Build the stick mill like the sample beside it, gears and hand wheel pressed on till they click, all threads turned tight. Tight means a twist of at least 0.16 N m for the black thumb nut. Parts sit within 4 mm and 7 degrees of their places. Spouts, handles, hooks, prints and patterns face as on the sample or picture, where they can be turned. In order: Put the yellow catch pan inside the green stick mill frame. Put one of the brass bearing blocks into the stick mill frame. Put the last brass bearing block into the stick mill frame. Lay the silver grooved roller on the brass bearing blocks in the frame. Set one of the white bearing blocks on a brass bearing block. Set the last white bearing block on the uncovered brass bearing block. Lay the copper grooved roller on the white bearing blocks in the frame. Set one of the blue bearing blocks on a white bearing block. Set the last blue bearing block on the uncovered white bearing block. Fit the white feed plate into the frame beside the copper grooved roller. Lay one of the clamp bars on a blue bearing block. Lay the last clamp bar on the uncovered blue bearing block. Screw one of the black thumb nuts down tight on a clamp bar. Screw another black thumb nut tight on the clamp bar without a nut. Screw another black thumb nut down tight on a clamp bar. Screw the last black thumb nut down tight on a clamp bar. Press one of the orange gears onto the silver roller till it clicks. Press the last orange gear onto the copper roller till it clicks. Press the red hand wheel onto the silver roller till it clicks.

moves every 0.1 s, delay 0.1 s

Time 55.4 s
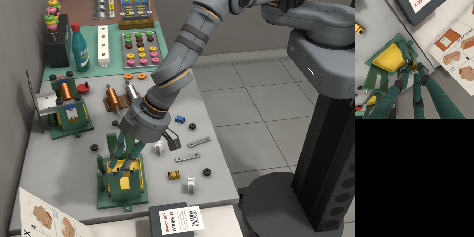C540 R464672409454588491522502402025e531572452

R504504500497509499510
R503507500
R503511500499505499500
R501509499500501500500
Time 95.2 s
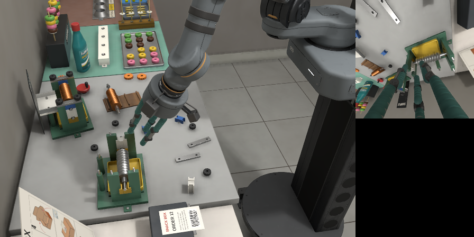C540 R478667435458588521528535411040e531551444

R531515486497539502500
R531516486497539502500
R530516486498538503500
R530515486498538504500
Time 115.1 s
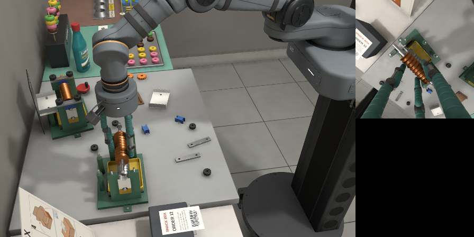C540 R465671428500600500401500485051e513571450

R500507500
hold
hold
hold
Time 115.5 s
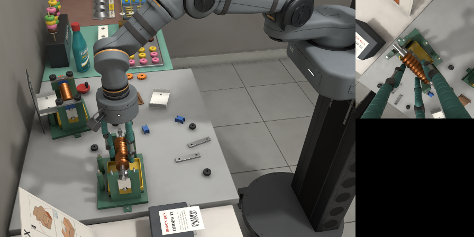C540 R465675427500600500401500485051e512573450

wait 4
R501499500500501500500
hold
R500501500
R500503500
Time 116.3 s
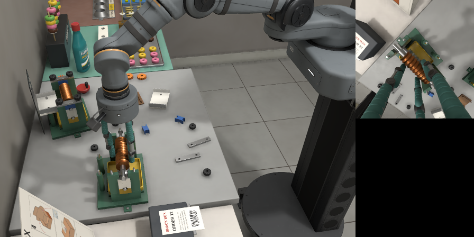C540 R465675427500600500401500485051e512573450

R500504500
R500504501
R500503501
R500501500
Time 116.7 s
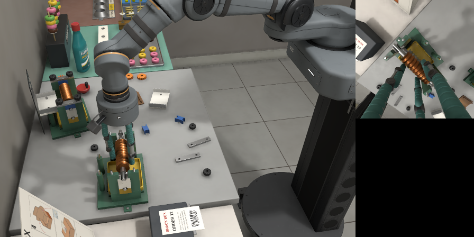C540 R465677427500600500401500485051e511575450

R500500500
hold
hold
R500500500500500500514
hold
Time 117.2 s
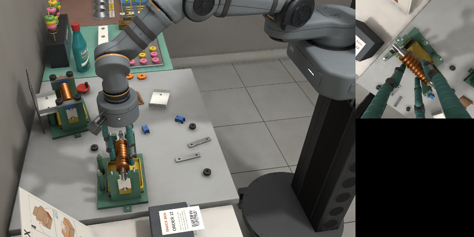C540 R465678428500600500401500485051e511575450

hold
hold
hold
hold
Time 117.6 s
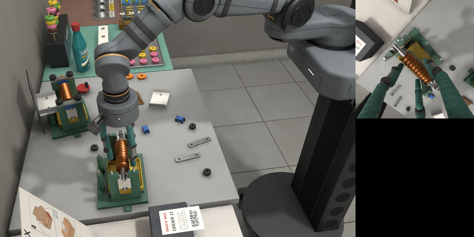C540 R465678428500600500401500485065e511575450

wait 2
R500496500
R501490501
R502481506501498500500
R503475514504495499475
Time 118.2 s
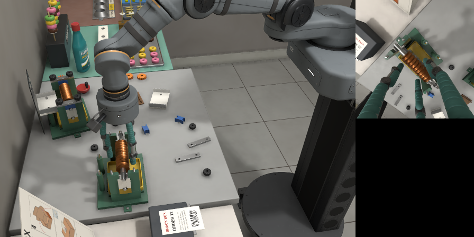C540 R465675428500600500401500485065e512573450

R506475526507491498500
R508480538510487497500
R510489550514483497500
R511498556516481498500
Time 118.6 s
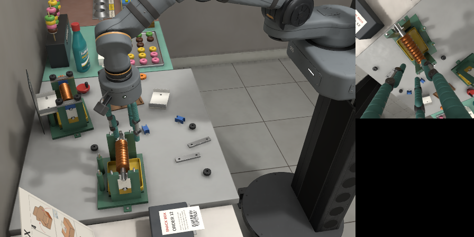C540 R468665441502599512405505470048e514565453

R511508555516480499500
R510516551516480499500
R508527546517481501500
R507536541517481503500
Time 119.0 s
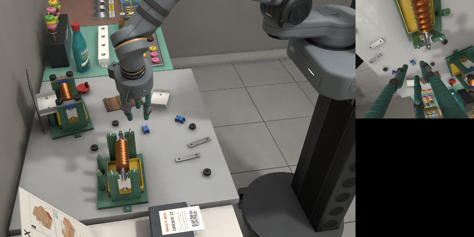C540 R472670464496594535418516446040e516560457

R506538534515482503500
R505534527512484503500
R504525519508489502500
R503516512505493501500
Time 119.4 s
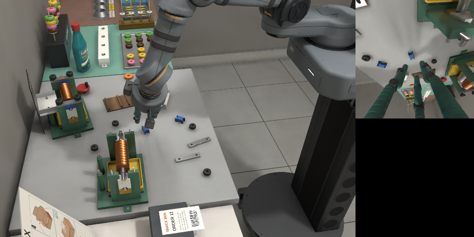C540 R475685478482585550432526431040e513568455

R501508505
hold
hold
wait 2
R500504501
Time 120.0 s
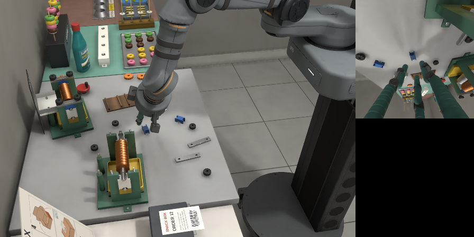C540 R475687480479583552435528429040e513572454

R500509501
R500515500
R500520500500499501500
R500521500
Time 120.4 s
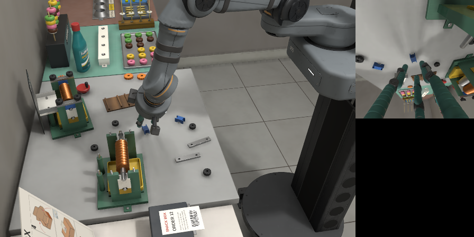C540 R476690480479583552435528429040e512576454

R500518500
R500512499500500500500
R500506499
hold
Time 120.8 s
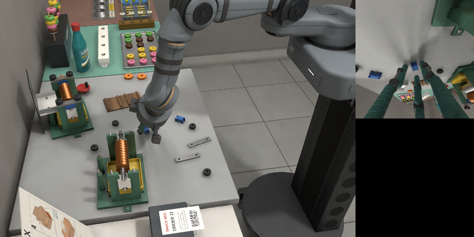C540 R476699480479583552435528429040e511583453

R500501500
hold
R500500500500500500480
hold
hold
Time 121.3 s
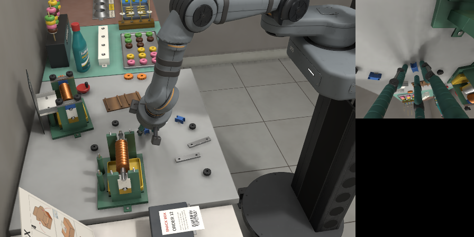C540 R476699480479583552435528429040e511583453

hold
hold
hold
R500500500500500500497
hold
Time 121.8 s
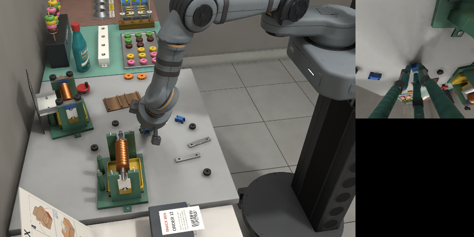C540 R476699480479583552435528429022e511583453

hold
hold
hold
R500496500
R500491500500499500500
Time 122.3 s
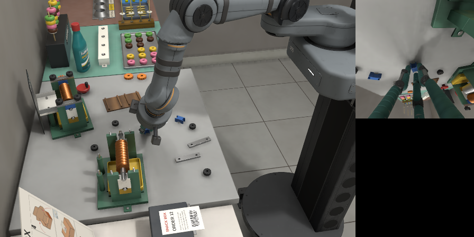C540 R476699480479583552435528429021e511583453

R499482498500497499500
R498473494500493496500
R496466488501485488500
R494461482501477482500
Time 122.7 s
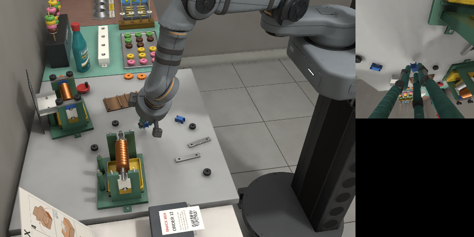C540 R475692479478583550440529426021e512576454

R492461477498470481500
R491463473495465484500
R489465471492463490500
R488467470490463496500
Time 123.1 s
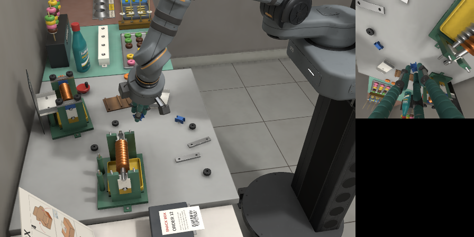C540 R471673468479591536492535407021e516559456

R486474471491465504500
R485482471491469511500
R488491473492474512500
R493499478494480511500
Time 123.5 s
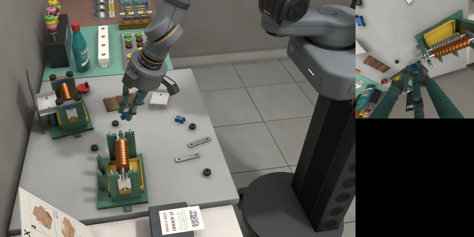C540 R465663455459591508537525410021e524547463

R494504482496484511500
R495507484496487509500
R497511488497491506500
R498512493498495504500
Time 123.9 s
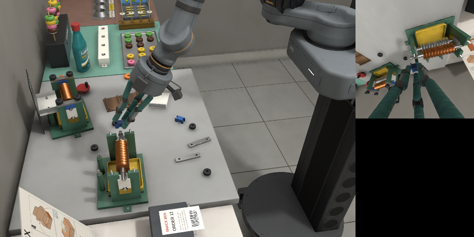C540 R462665448446584493552527419021e529553471

R498510497
R499506500
hold
hold
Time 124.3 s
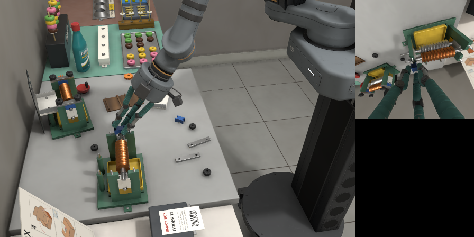C540 R462668446444583491554528420021e530559473

hold
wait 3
R500501500501500499500
hold
R500502499
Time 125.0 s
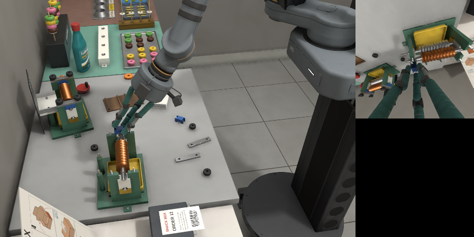C540 R462669447445583491554527421021e530559473

R500504500
R500505500
R500506500
R500507501
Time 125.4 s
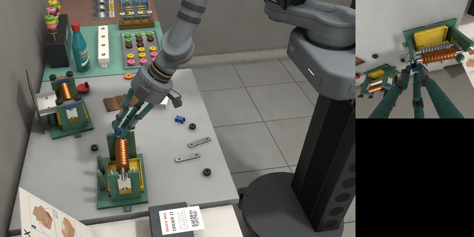C540 R462670446445583491554528421021e530560473

R500507501
R500506500
R500505500
R500503500
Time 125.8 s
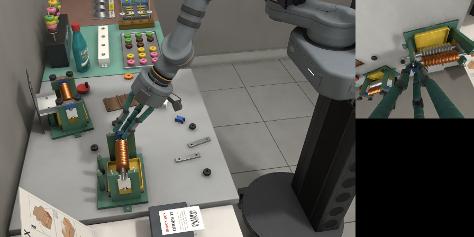C540 R462673446445583491554528421021e529562473

R500502500
hold
hold
R500500501
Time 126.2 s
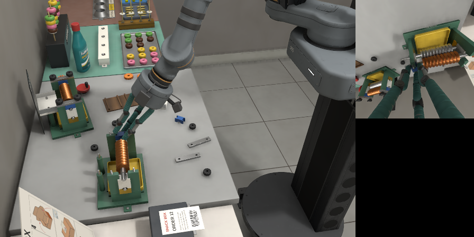C540 R462674446445583491554528421021e529563473

R500500501500500500504
hold
hold
hold
hold
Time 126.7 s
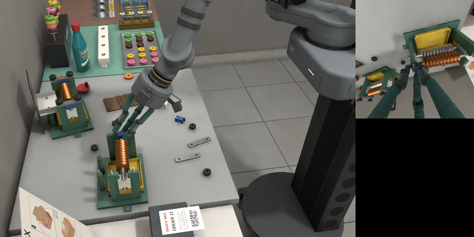C540 R462674447445583491554528421026e529563473

hold
R500494500
R501489501500501500500
R505483506500502500500
R512481513501504500514e508477502
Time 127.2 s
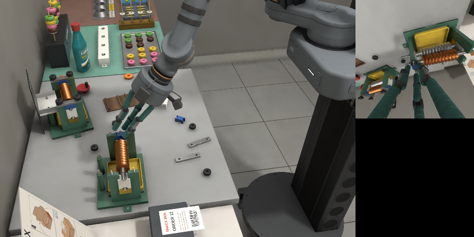C540 R462672447445583492554527420026e530561473

R521486523500508500500
R529496531500512500500
R535508540500515500500
R538518542500516499500
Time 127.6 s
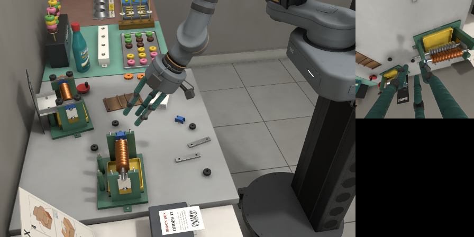C540 R473666458444583499542528414040e536554476

R538524542500516499500
R538526542501516499500
R539526542501516499500
R538525541500516500500
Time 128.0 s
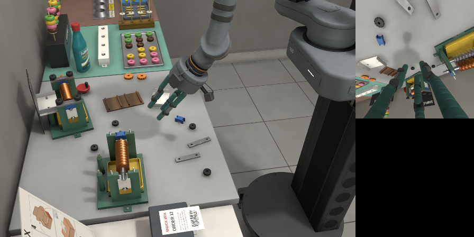C540 R490676476446583513520528406040e544558480

R535523538500515500500
R529520532500512499500
R520514522500508499500
R513509514500506499500
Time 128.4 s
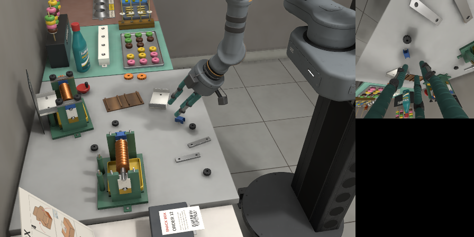C540 R503685490449583523502527404040e549565481

R506504506
hold
R500500500
hold
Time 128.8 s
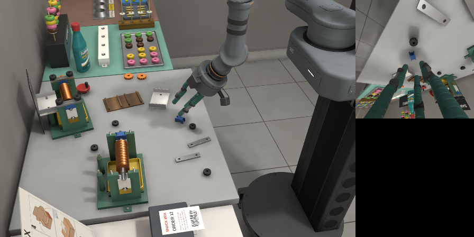C540 R506687494451583525497527404040e550567481

hold
hold
R500504500
R500509500
R500515500501500501500e495515492
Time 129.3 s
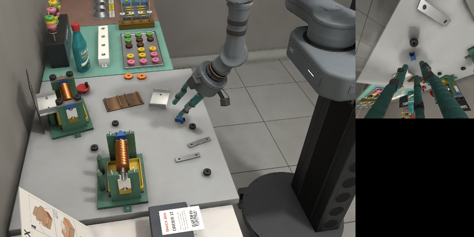C540 R506689494451584525497528404040e549568481

R500520500
R500521500
R500518500
R500512500
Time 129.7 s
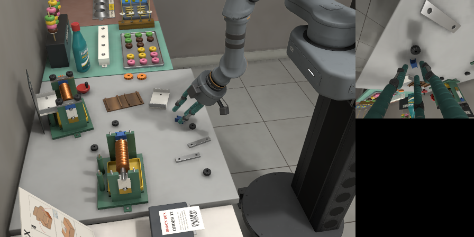C540 R506697494451583526497529404040e547576479

R500506500
R500502500
hold
hold
R500500499500500500480
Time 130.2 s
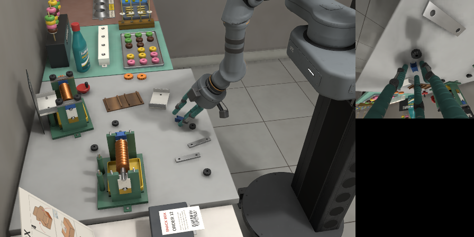C540 R506699494450583526497528404040e547579478

hold
R500500500
hold
hold
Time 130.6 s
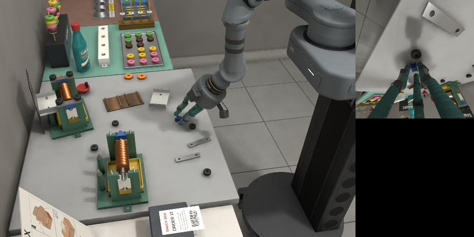C540 R506699494450583526497528404023e547579478

hold
hold
hold
R500496500
R500491499
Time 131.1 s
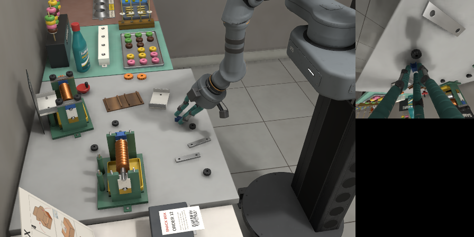C540 R506699494450583526497528404022e547579478

R499484496500499500500
R496477490500498500500
R490474479500496500500
R486474468500494500500
